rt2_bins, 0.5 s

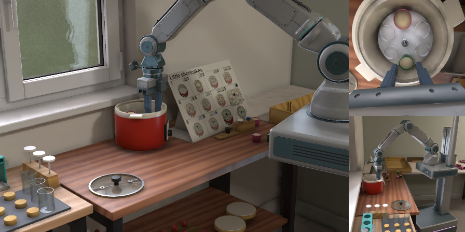R 641 89 807, 1 1 -100, -3 -100 -1, 42. Base. Camera -368 1485 1343, 53 -79 -31, -83 -55 -1

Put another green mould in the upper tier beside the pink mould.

0 98 82 158 129 128 168 146 128 128 128
